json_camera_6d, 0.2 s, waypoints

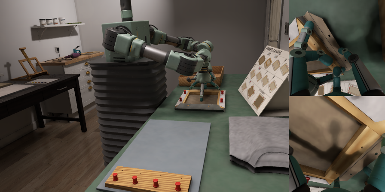R 356 0 1418, 10 94 33, 32 -34 88, 142, tips 0 -110 127, 94 54 130, -95 54 129. L 381 -62 1481, 0 100 6, 33 -6 94, 18, tips 0 13 153, 17 -9 108, -16 -9 109. Base. Camera 441, -8 -95 -29
{"right": {"position": [0.356, 0.000, 1.418], "rotation": [-0.942, -0.020, 0.335, 0.322, -0.341, 0.883], "gripper": 0.142, "thumb": [0.000, -0.110, 0.127], "index": [0.094, 0.054, 0.130], "middle": [-0.095, 0.054, 0.129]}, "left": {"position": [0.381, -0.062, 1.481], "rotation": [-0.945, -0.020, 0.326, 0.327, -0.060, 0.943], "gripper": 0.018, "thumb": [0.000, 0.013, 0.153], "index": [0.017, -0.009, 0.108], "middle": [-0.016, -0.009, 0.109]}, "base": [0.000, 0.000, 0.000]}

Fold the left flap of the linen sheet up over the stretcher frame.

{"right": {"position": [0.357, 0.008, 1.423], "rotation": [-0.944, -0.018, 0.328, 0.307, -0.404, 0.862], "gripper": 0.142, "thumb": [0.000, -0.102, 0.132], "index": [0.099, 0.056, 0.125], "middle": [-0.098, 0.055, 0.127]}, "left": {"position": [0.382, -0.067, 1.482], "rotation": [-0.943, -0.023, 0.333, 0.333, -0.045, 0.942], "gripper": 0.014, "thumb": [0.000, -0.008, 0.143], "index": [0.017, -0.009, 0.109], "middle": [-0.016, -0.009, 0.109]}, "base": [0.000, 0.000, 0.000]}
